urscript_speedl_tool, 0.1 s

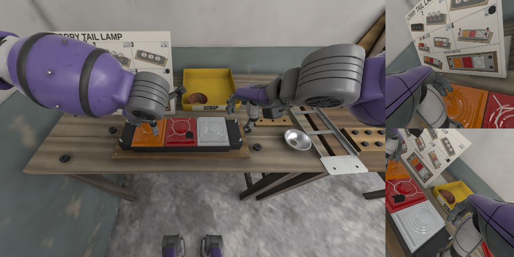R 138 316 265, 0 100 0, -42 0 91, 56, tips 15 11 124, 23 82 125, 6 82 125, -10 40 66. L -149 366 272, 0 100 0, 75 0 -66, 61, tips 15 -8 124, 24 -85 125, 6 -84 125, -10 -40 64. Base. Head 0 54. Camera 435, 0 81 58, 100 0 0

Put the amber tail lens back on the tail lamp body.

speedl(in_tool([0.000, 0.000, 0.000, 0.00, 0.00, 0.00]), a=5) # right
rq_move(106) # right
set_thumb([0.000, 0.000, 0.000]) # right
set_index([0.000, 0.000, 0.000]) # right
set_middle([0.000, 0.000, 0.000]) # right
set_ring([0.000, 0.000, 0.000]) # right
speedl(in_tool([0.000, -0.001, -0.010, 0.00, 0.00, 0.00]), a=5) # left
rq_move(116) # left
set_thumb([0.000, -0.044, 0.002]) # left
set_index([0.010, 0.016, 0.000]) # left
set_middle([0.000, 0.019, 0.000]) # left
set_ring([0.000, 0.000, 0.000]) # left
set_base([0.000, 0.000, 0.00])
set_head([0.00, 0.00])
